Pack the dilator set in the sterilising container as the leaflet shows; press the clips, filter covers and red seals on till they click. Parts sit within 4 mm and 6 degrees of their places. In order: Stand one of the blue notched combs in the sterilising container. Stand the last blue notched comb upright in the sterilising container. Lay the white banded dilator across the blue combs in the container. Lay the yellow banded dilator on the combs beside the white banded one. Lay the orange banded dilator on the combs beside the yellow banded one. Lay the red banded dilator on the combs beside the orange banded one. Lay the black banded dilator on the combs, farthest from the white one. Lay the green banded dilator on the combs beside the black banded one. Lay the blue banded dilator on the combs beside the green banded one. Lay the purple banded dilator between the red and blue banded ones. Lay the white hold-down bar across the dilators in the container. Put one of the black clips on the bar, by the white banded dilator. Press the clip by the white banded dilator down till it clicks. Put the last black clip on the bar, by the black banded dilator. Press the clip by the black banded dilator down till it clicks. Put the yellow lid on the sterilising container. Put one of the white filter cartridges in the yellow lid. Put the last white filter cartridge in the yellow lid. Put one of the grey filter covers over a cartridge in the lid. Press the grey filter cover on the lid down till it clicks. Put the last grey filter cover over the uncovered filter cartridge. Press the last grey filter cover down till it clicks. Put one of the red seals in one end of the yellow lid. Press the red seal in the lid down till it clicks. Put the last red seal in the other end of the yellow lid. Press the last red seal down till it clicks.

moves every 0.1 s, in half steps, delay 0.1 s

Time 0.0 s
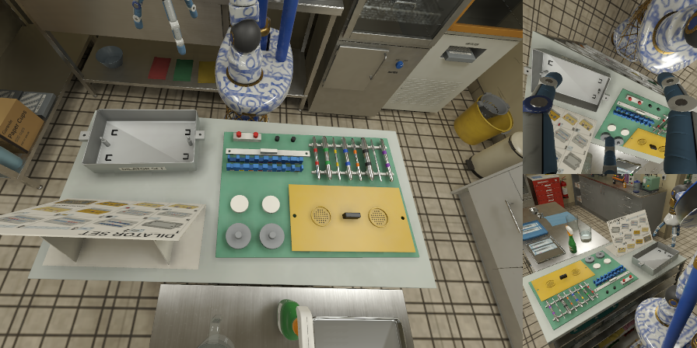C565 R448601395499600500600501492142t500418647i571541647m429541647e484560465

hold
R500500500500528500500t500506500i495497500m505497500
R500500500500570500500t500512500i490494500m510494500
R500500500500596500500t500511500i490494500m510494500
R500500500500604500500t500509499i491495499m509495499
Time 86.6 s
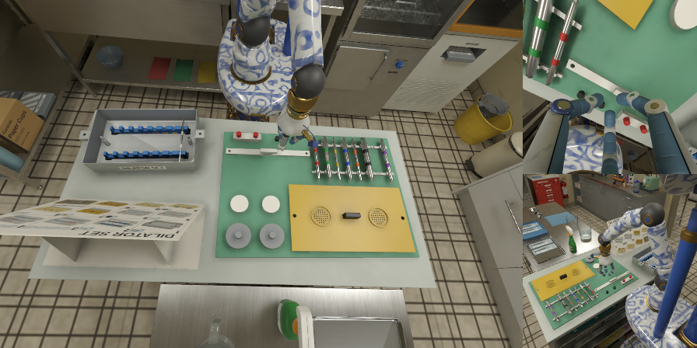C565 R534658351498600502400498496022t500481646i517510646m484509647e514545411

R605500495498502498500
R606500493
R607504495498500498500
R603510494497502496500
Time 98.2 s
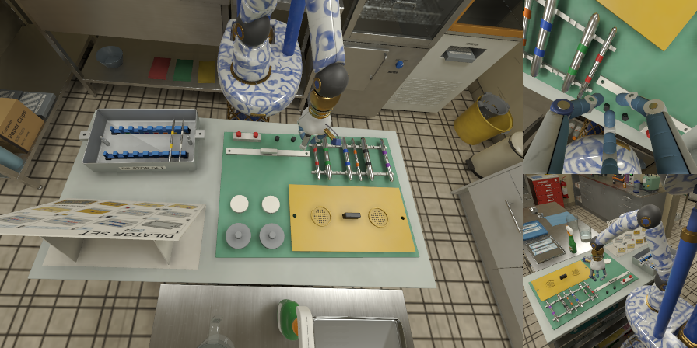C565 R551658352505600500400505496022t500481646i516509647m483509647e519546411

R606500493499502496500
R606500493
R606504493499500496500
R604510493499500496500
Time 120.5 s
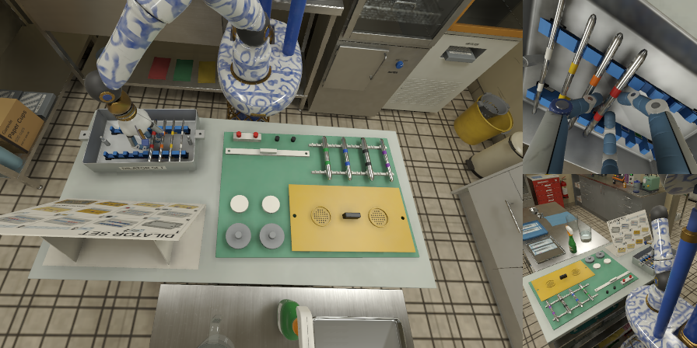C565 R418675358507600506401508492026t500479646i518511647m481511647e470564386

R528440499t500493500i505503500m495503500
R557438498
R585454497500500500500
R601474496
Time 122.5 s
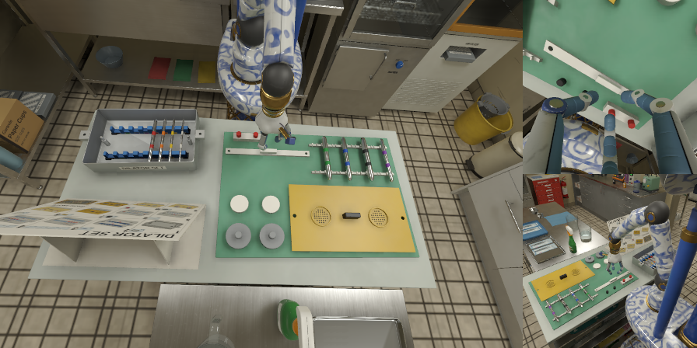C565 R520660353502600502400502495038t500473646i523513647m477514647e511544412

R607500497
R607500497
R607500495498502500500e551516489
R605500495
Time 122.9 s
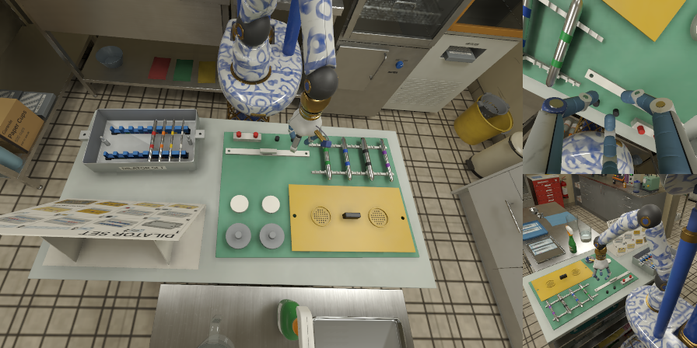C565 R544660352501600502400502496038t500473646i523513647m477514647e519546410

R607498495
R607498495498500500500
R607500495
R607500495
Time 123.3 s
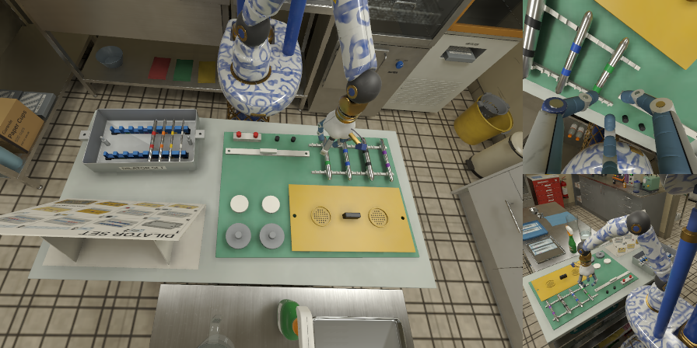C565 R568659351500600500400500497038t500473646i523513647m477514647e531551407

R607502495498502500500
R605506495
R599514494
R588520494
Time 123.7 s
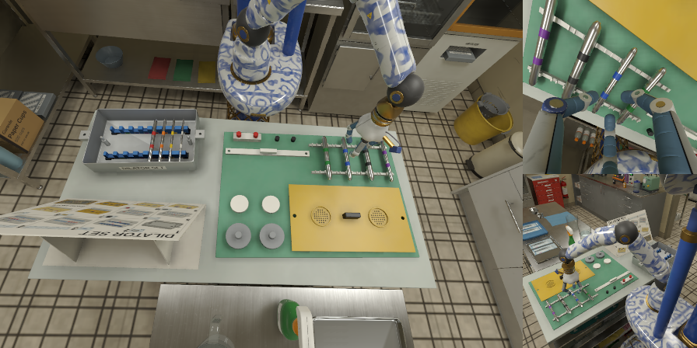C565 R592660350499600500400499497038t500473646i523513647m477514647e544559403

R559528498
R528534499
R510520498
R502506500
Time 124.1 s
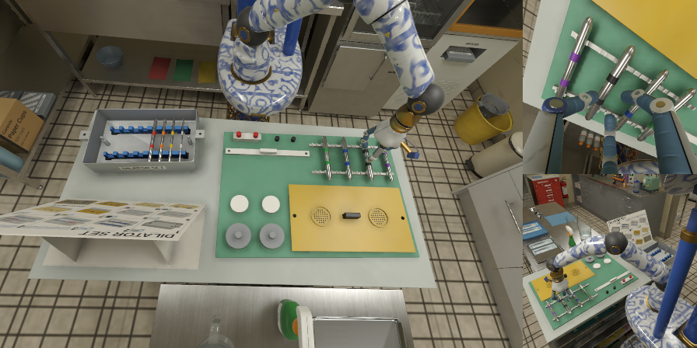C565 R606666349499600499400499497038t500473646i523513647m477514647e553568400

hold
hold
hold
hold
hold
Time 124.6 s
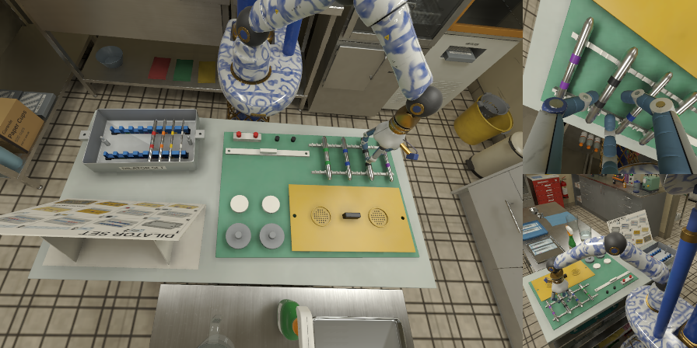C565 R606667349500600499400500497038t500473646i523513647m477514647e554569400

R498518500
R498536498
R500540498
R500536500
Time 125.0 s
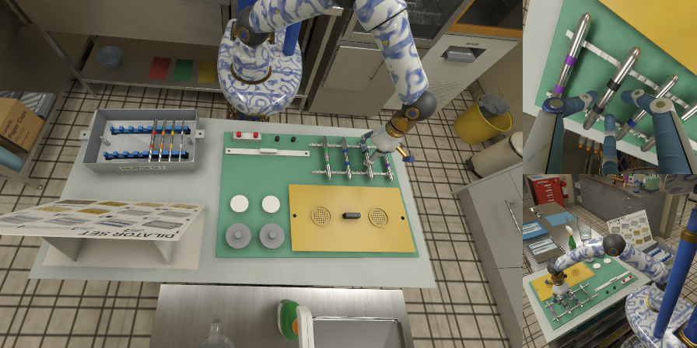C565 R606672349499600499400499497038t500473646i523513647m477514647e555570400

R500520500
hold
hold
Rt500502500i498499500m503498500
Rt500505500i496498500m505497500
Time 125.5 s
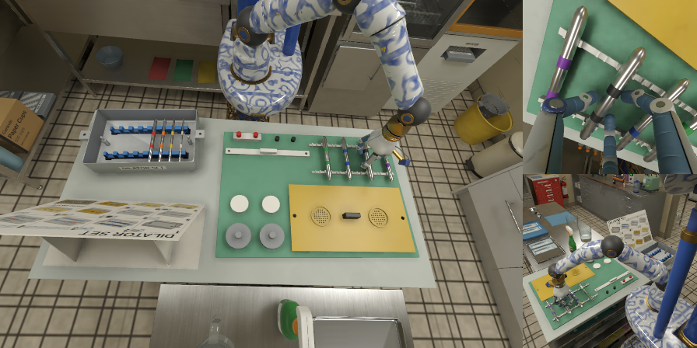C565 R606676349500600499400500497038t500473646i523513647m477514647e556572398

hold
Rt500505500i496497500m505497500
Rt500502500i496497500m505497500
Rt500499500i496497500m505497500
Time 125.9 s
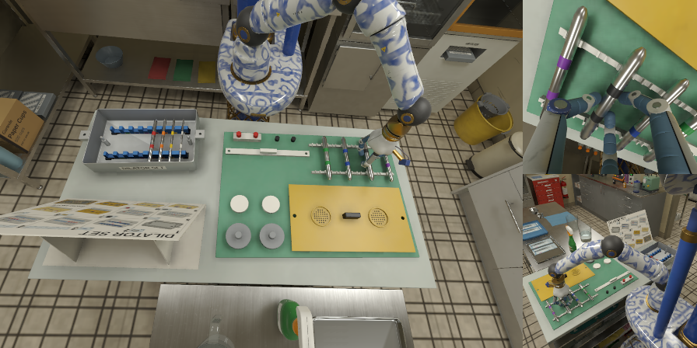C565 R606676349500600499400500497028t500477647i519511647m482510647e556572398

R498500500i495498500m505497500
Ri500500499m506496499
Ri501501500m506496499
Rm506496499
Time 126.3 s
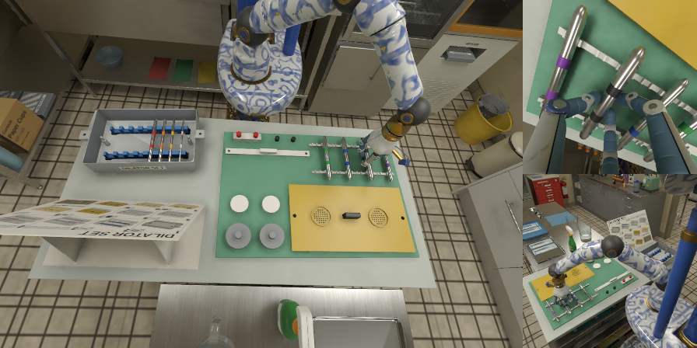C565 R606676349500600499400500497023t500476647i516509646m487508648e556572399

Rm506496499
Rm506495499
Rm506495499
Rt500502499i499499499m503496498
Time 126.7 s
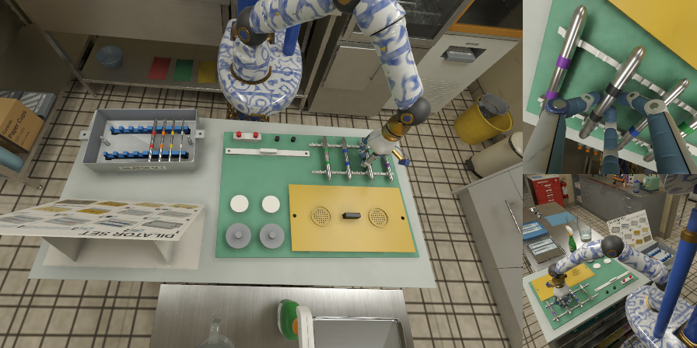C565 R606676349500600499400500497022t500475647i517510647m491507648e556572399

Rt500508497i492495496m509493493
Rt500513495i485491492m515489489
Rt500517493i482490490m518486486
Ri487492492m516487488
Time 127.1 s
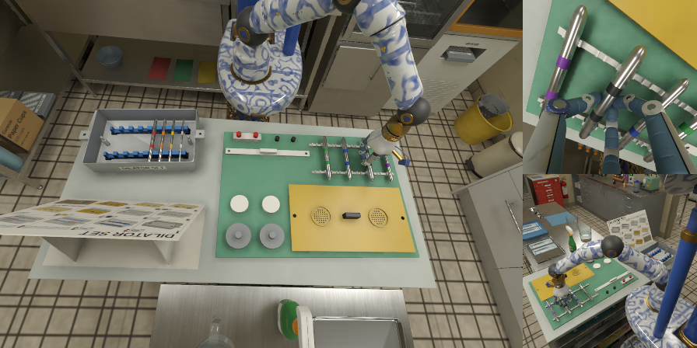C565 R606676349500600499400500497012t500477646i509507643m496506645e556572399

Ri489492493
hold
hold
R500476500
R496452501
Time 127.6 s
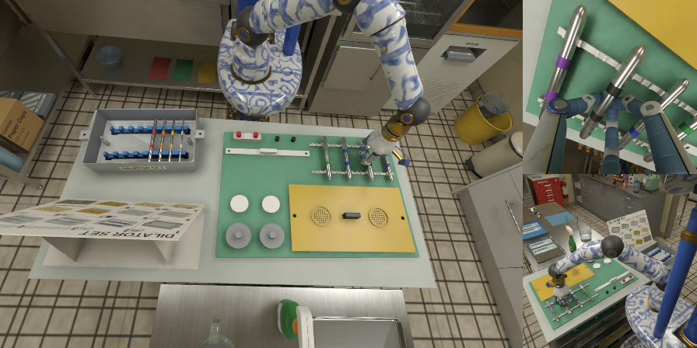C565 R606676349499600499400499497011t500477646i508506643m497506645e556572398

R474434503
R447428501
R421442502
R403466503
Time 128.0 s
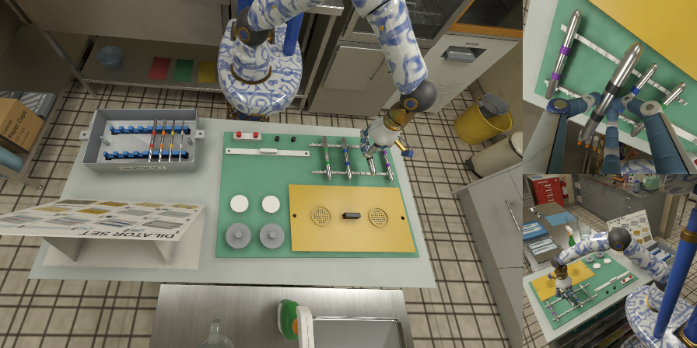C565 R598662349500600499400500497010t500477646i509506643m498506645e549564402

R395482505
R393490503
R393494503
R393498503500498502500
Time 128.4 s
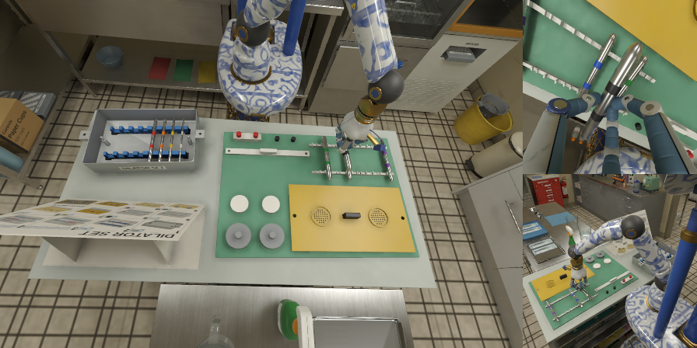C565 R575659350500600499400500497010t500477646i509506643m498506645e536553406

R391498503
R393496503
R393496503
R393498505
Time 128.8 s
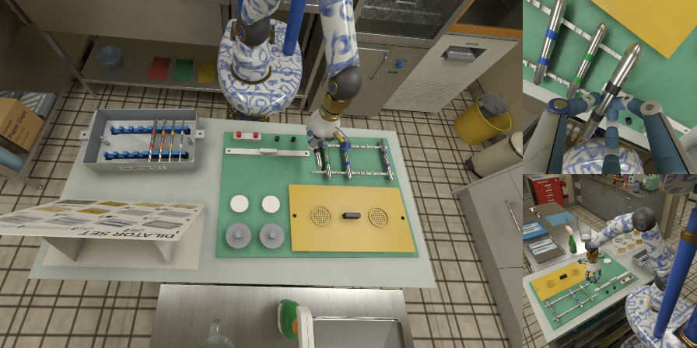C565 R550659350500600499400500496010t500477646i509506643m498506645e524547409

R395498503
R393496503500498502500
R393496503
R393498503
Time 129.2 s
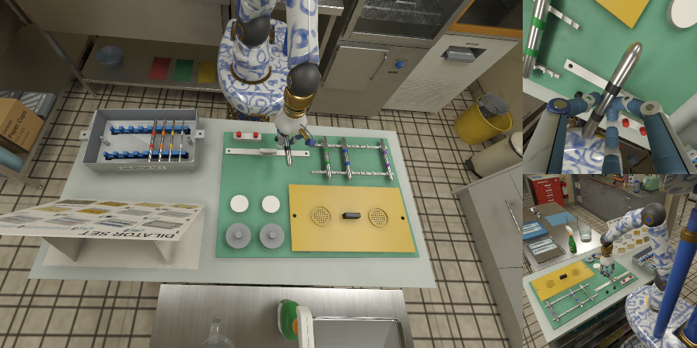C565 R526659351499600499400499496010t500477646i509506643m498506645e515544413

R393498503
R393498503
R395496503500498500500
R393496503
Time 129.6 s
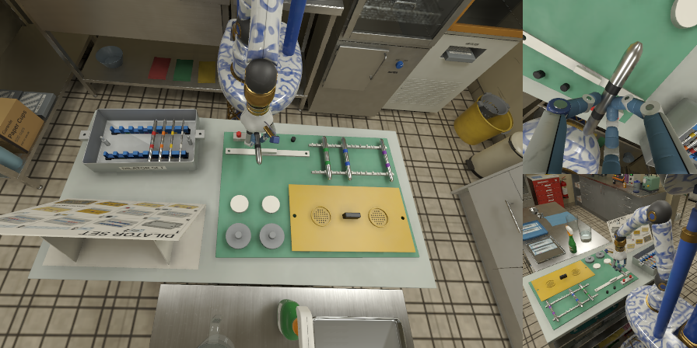C565 R502659352500600499400499495010t500477646i509506643m498506645e508543414

R393498503
R393498503
R393498503500498502500
R393498503
